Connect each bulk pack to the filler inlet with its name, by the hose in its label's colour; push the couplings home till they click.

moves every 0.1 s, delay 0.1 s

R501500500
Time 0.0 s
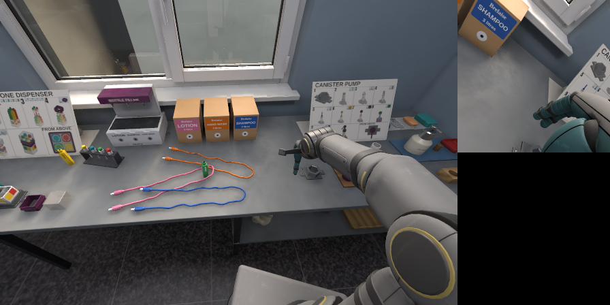C545 R553625364500600500524500597081t513490603i518589604m503590605e549549265 E515546

R501497500
R501491500e500492500
R500483500e500483500
R501474500e500475500
R501468500e498472498
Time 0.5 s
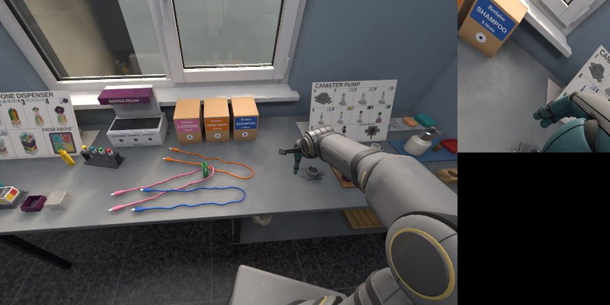C545 R553624364500600500524500597081t513490603i518589604m503590605e549548265 E515546

R501468500e498472499
R500471500e499473499
R500473500e500474500
R501475500e500474500
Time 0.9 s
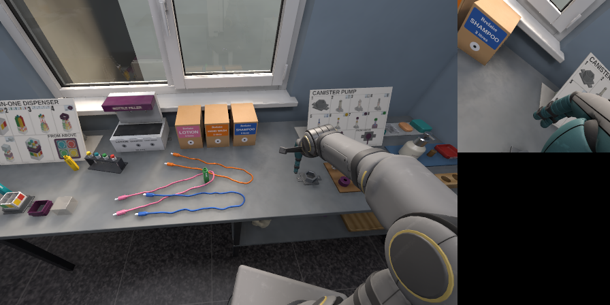C545 R553623364500600500524500597081t513490603i518589604m503590605e549547264 E515546

R501474501e500474500
R500476501e501474501
R501481500e503476502
R501490500
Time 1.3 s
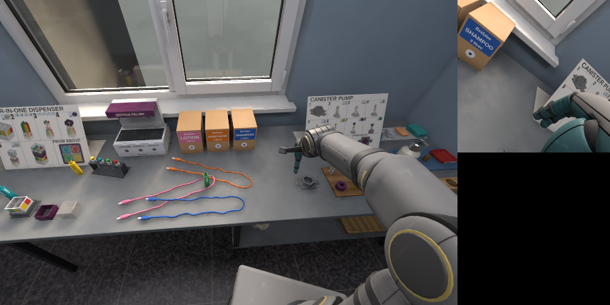C545 R553623364500600500524500597081t513490603i518589604m503590605e549548265 E515546

hold
hold
hold
hold
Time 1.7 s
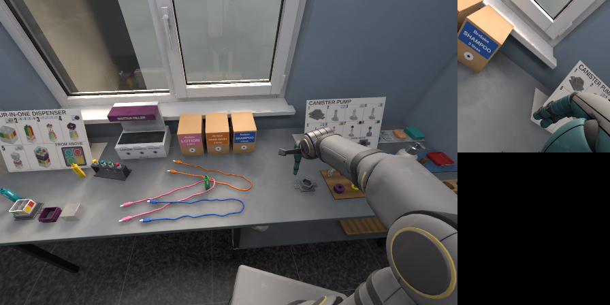C545 R553625364500600500524500597081t513490603i518589604m503590605e550549265 E515546

hold
B503503503
B509511510
B517521520
B525532529
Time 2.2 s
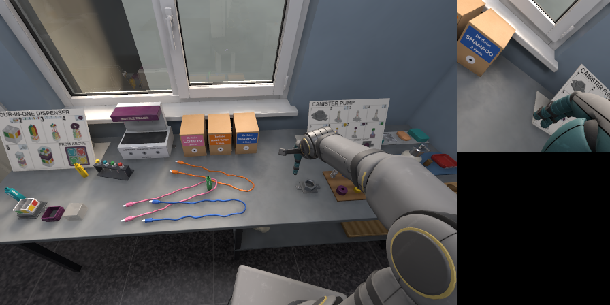C545 R553625364500600500524500597081t513490603i518589604m503590605e550549265 E514546

B532540536
B537547542
B540551547
B541553549
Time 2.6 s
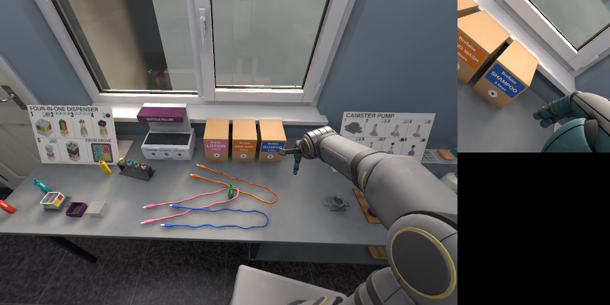C545 R553625364500600500524500597081t513490603i518589604m503590605e551549262 E515546

B541553548
B539551546
B535546542
B530538535
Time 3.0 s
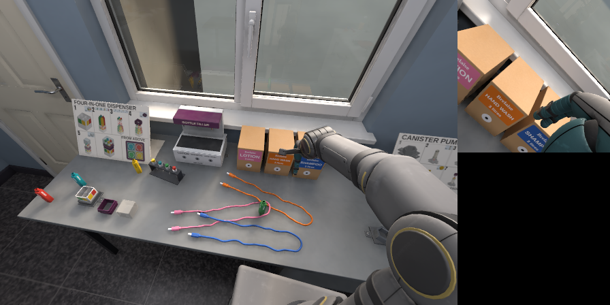C546 R553625364500600500524500597081t513490603i518589604m503590605e552549262 E515546

B523529527
B516519518
B508509509
hold
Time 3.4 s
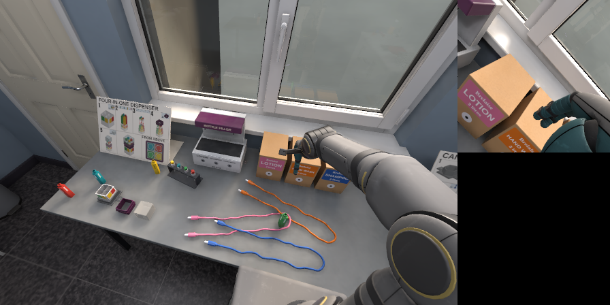C546 R554625364500600500524500597081t513490603i518589604m503590605e551548264 E515546

hold
hold
hold
hold
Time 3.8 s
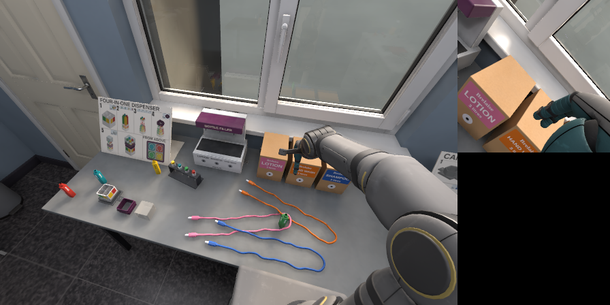C545 R553625364500600500524500597081t513490603i518589604m503590605e549549265 E515546

hold
E494503
E474511
E452520
E440525
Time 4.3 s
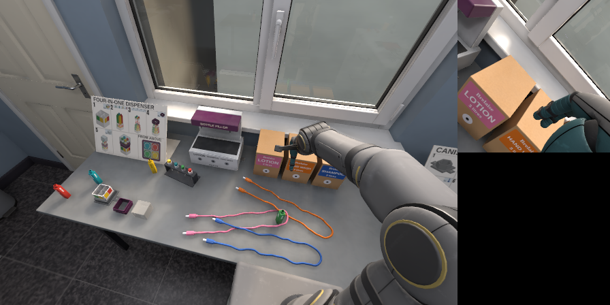C547 R547624367500600500519500598081t513490603i518589604m503590605e548548268 E512547

E450521
hold
hold
hold
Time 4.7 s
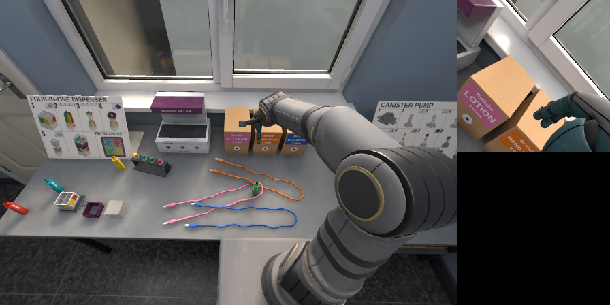C551 R520623375500600500500500600081t513490603i518589604m503590605e540547278 E501552

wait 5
Ri501500500
Rm501500500
Ri502500500m502500500
hold
hold
hold
hold
R501506495500506500500t500501500i500497501m500499500
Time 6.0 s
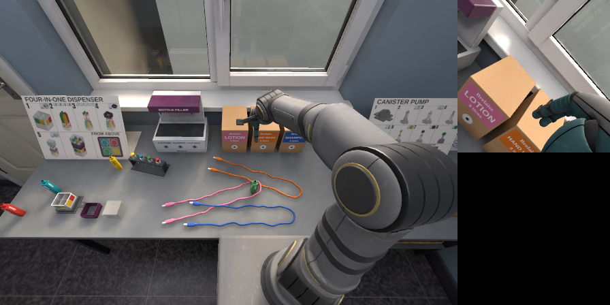C552 R519623375500600500499500600081t513490603i520589604m505590605e540547279 E500552

R501512490500513500500t500506501i500491501m500493500
R501517485500519500500t500511501i500486501m500488500
R501519484500522500500t500515501i500488500m500488500
R502520483500522500500t500513500i500490500m500488500
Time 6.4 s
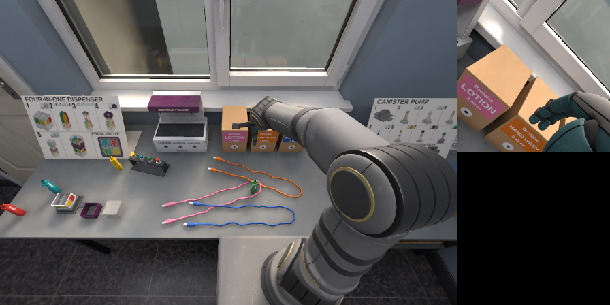C552 R519627372500600500514500599069t513497604i520577606m505581605e538546278 E500552

R502520483500523500500t500511500i500496500m500489500
R503520483500523500500t500505500i500496500m500495500
R502521483500523500500t500504500i500496500m500495500
R502521484500523500500t500509499m500497499
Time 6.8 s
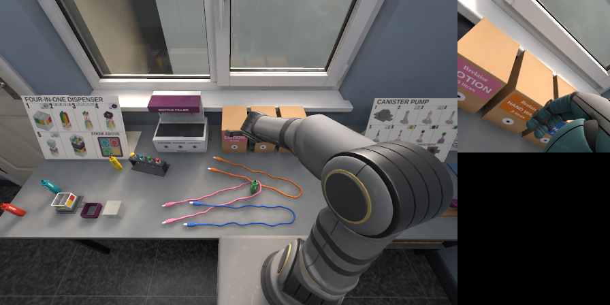C552 R520635365500600500543500590048t513509605i520570606m505570605e536547278 E500552

R502520484500523500500t500501500i500499500m500498500
R502520483500523500500t500507499i500496499m500496499
R502520483500523500500t500497500i500499499m500500501
R502521483500523500500
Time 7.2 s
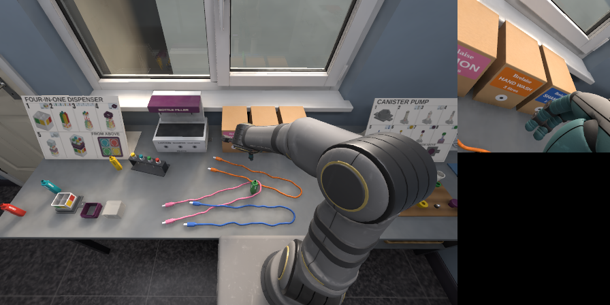C552 R520642359500600500565500576039t513515604i520566605m505566605e536548283 E500552

R503521483500523500500i500502500
R502521483500522500500
R502521482500522500500
R502520483500522500500
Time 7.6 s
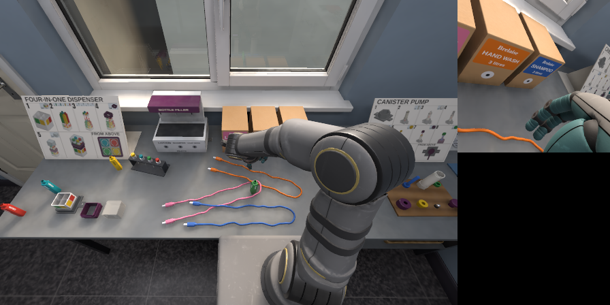C552 R521649353500600500583500556044t513511604i520568605m505568606e536550290 E500552

R502520483499522500500
R502517486499519500500
R501513489499515500500e502508515
R501507494500509500500
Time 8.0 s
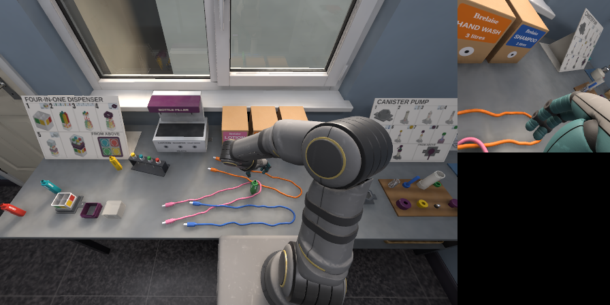C552 R521655348500600500593500537044t513511604i520568605m505568606e536553295 E500552

R501503497
hold
hold
hold
R501509502500498500500
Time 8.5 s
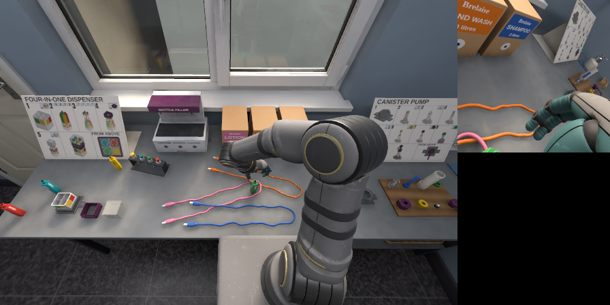C552 R521656347500600500595500532044t513511604i520568605m505568606e536554297 E500552

R501519503500497500500
R501526503500497500500
R501526503
R501524502
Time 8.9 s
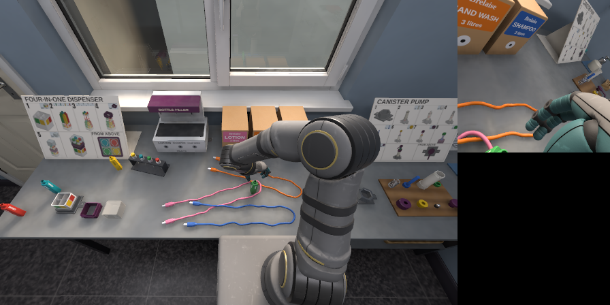C552 R521661348500600500594500534044t513511604i520568605m505568606e536556300 E500552

R501524501
R501522500
R501520500
R501513500
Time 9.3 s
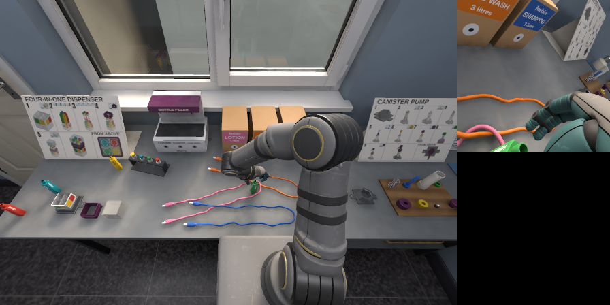C552 R521670348500600500594500535044t513511604i520568605m505568606e535562308 E500552

hold
R500501500
hold
hold
Rt500505500i500495500m500494499
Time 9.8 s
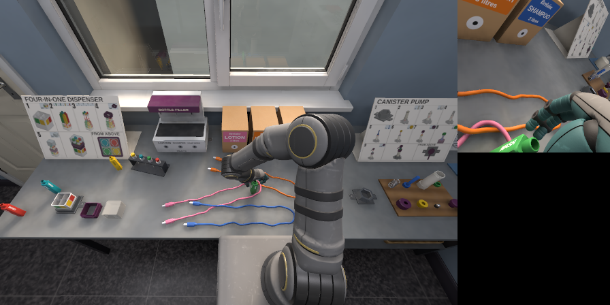C552 R522673348500600500594500535044t513511604i520568605m505568606e535563309 E500552

hold
Rt500505500
Rt500504500i500496500m500495500
Rt500504500i500496500m500496500
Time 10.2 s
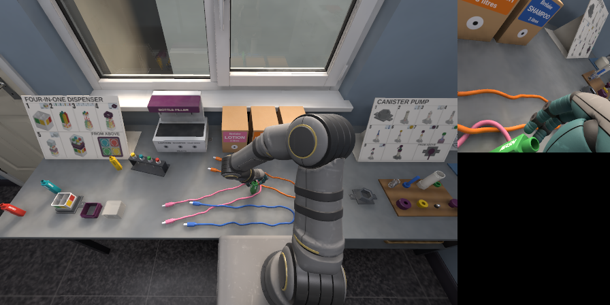C552 R522673348500600500594500535033t513516604i520563605m505562605e535562309 E500552

Ri500496500m500496500
Rt500503500i500496500m500495500
Rt500504500i500497500
Ri500497500m500496500
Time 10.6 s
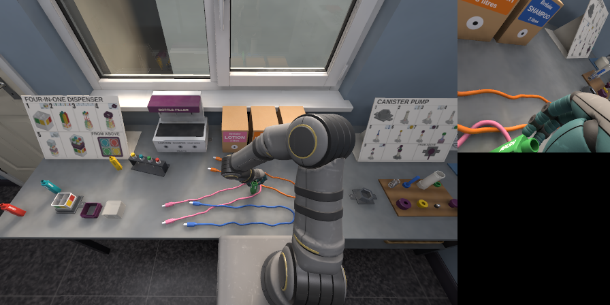C552 R522673348500600500594500535026t513519604i520558605m505557605e535562309 E500552

Rt500504500i500497500m500495500
Rt500504500i500497500
Rt500499500i500497500m500501500
Ri500496501m500501500
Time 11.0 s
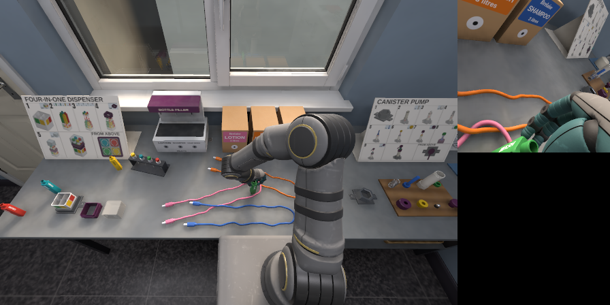C552 R522673348500600500594500535020t513522605i520555605m505553606e535562309 E500552

Rt500501499i500501500m500499499
Rt500508499i500500499m500496499
Rt501513497i500498498m500494498
Rt501514497i499495499m500493498
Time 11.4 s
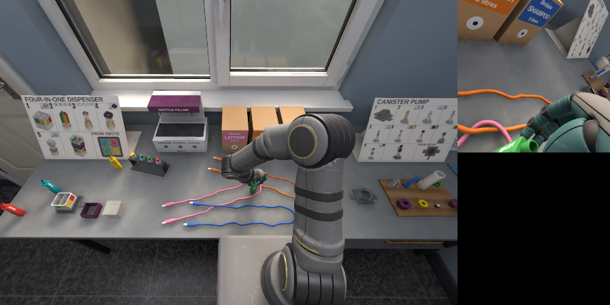C552 R522673348500600500594500535019t513523604i520555605m505553605e535562309 E500552

Rt501512497
Rt500511497
hold
Ri500495498
hold
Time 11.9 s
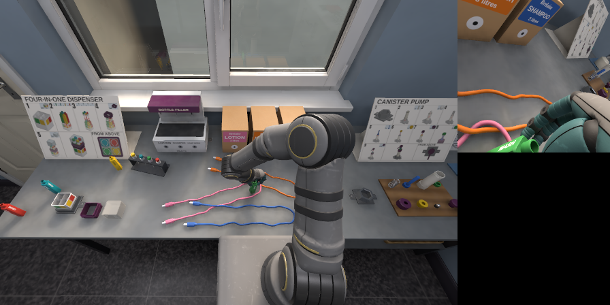C552 R522673348500600500594500535018t513524604i519554605m506553606e535562309 E500552

hold
Rt500506499i499498500m500496499
Rt501500500i499500500m500499500
Rt500499500i500501500m500501500
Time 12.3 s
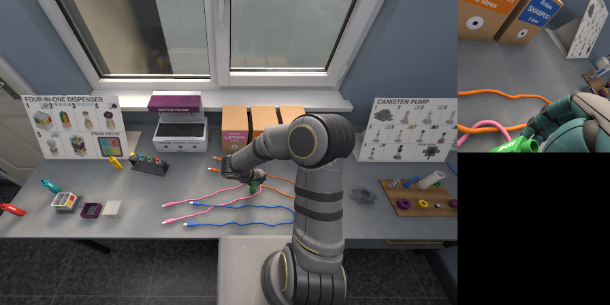C552 R522673348500600500594500535019t513523604i519555605m506554606e535562309 E500552

Rt500499500i500502500m500502500
Rt500498500i500503500m500503500
Rt500498500i500503500m500503500
Rt500494500i500505500m500507499
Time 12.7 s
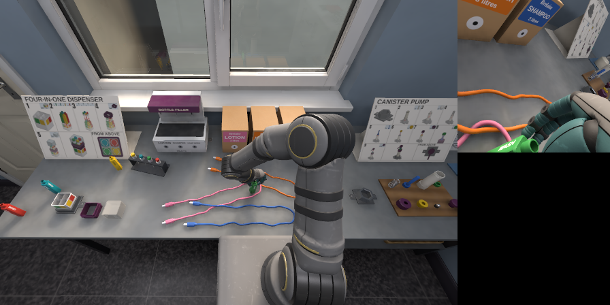C552 R522673348500600500594500535023t513521605i520557605m506556606e535562309 E500552

Rt499496500
hold
hold
hold
hold
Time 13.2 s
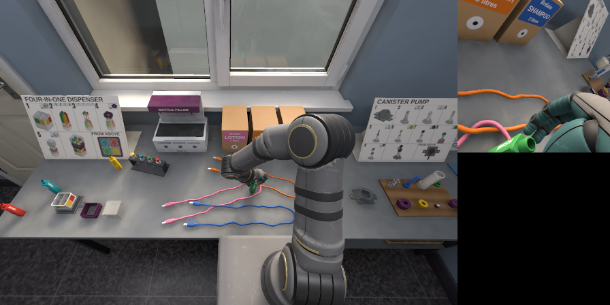C552 R522673348500600500594500535032t513517605i520561605m506562605e535562309 E500552

R500504500
R500511501500502500500
R499514501500503500500
R500510502
hold
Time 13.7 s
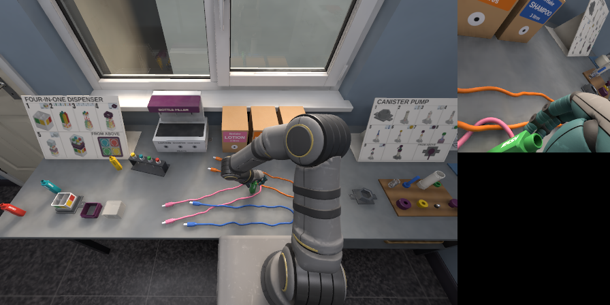C552 R521675348500600500594500533032t513517605i520562605m506562605e534565311 E500552

hold
hold
Rt500506500i500496500m499496500
hold
Rt500506500i500496500m500496500
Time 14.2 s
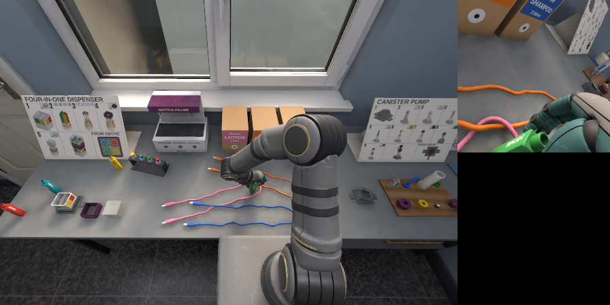C552 R521677349500600500595500532031t513518605i520561605m506562605e534565312 E500552

Rt500505500i500496500m500496500
Rt500504500i500496500m500496500
Rt500504500i500496500m500496500
Rt500499500i500501500m500495500
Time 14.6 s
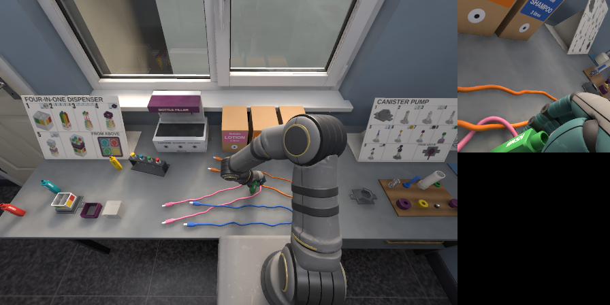C552 R521676349500600500595500532020t513524605i520556605m505557605e534565312 E500552

Rt500505499i500499500m500499500
Rt501510497i500496499m500498499
Rt501515496i499494499m500497498
Rt501513496i499494498m500495498
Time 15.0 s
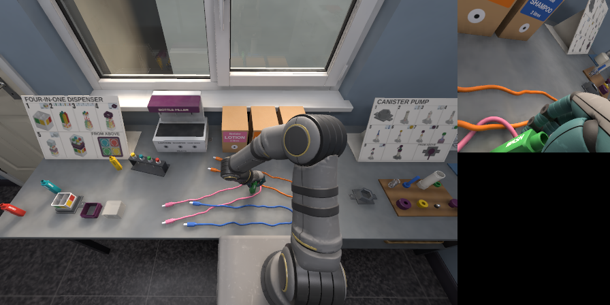C552 R521676349500600500595500532019t513524605i520556605m505556606e534565312 E500552

Ri499493498m500494497
hold
hold
R501485500e506491492
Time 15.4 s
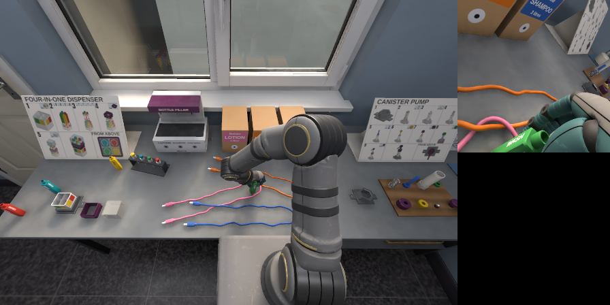C552 R521676349500600500595500532018t513526604i520556605m506556605e534565312 E500552

R503470501
R517461504
R533463508
R549475513
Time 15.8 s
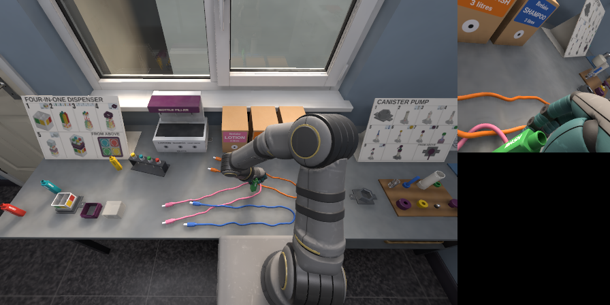C552 R522669349500600500595500532018t513526604i520555605m506556604e536561307 E500552

R559487516
R565496517
R567499517e523500494
R567500517
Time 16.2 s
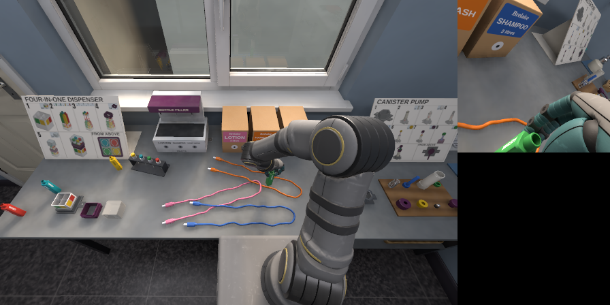C552 R540663354500600500595500532018t513526604i520555605m506556604e542556300 E500552

R567500517
R566500517
R566500517
R567500517
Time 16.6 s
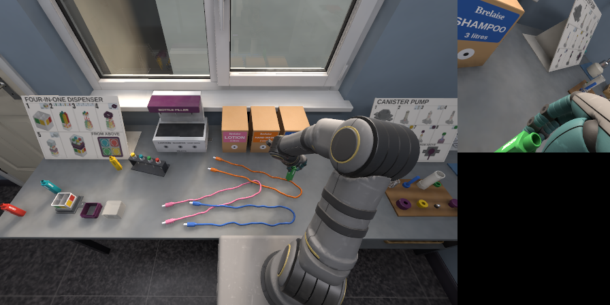C552 R566663361500600500595500532017t513526604i520555605m506556604e551557299 E500552

R567499517
R567499517
R565500517e528517505
R560506516
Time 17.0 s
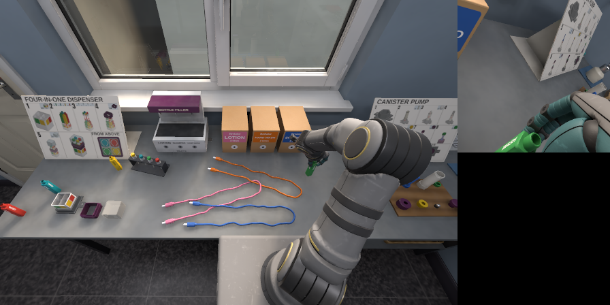C552 R588663367500600500595500532017t513526604i520555605m506556604e559562301 E500552

R553514514
R536524510
R519531505
R505531502
